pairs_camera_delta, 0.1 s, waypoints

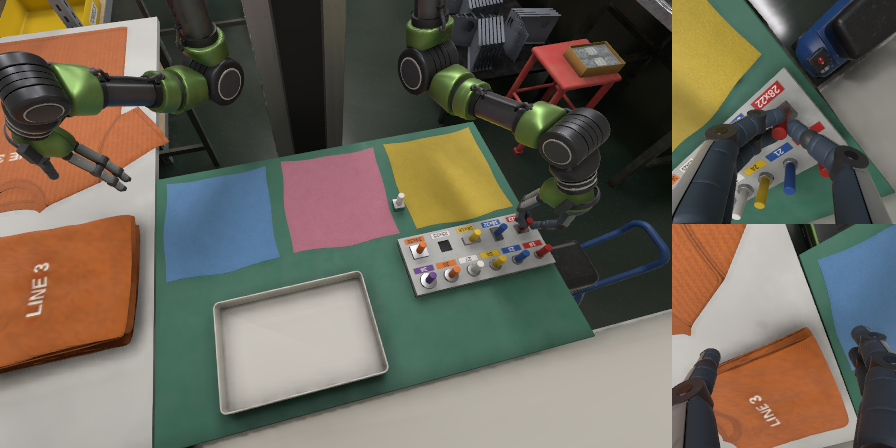R -504 -94 677, 0 46 89, 99 11 -5, 126, tips 0 -75 146, 12 74 147, -12 74 147. L 429 -5 736, -8 44 89, 83 52 -18, 2, tips 0 10 145, 12 -7 146, -12 -11 147. Base. Camera 707, 0 -46 -89

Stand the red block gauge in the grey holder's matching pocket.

R: position x=-1 y=+1 z=+0 rotation rx=-0.1 ry=+0.0 rz=+0.1 | L: position x=+0 y=+1 z=+0 grip=-1 thumb thumb_x=+0 thumb_y=+1 thumb_z=+0 index index_x=+0 index_y=+0 index_z=+0 middle middle_x=+0 middle_y=+0 middle_z=+0 | base forward=+0 left=+0 turn_left=+0.0
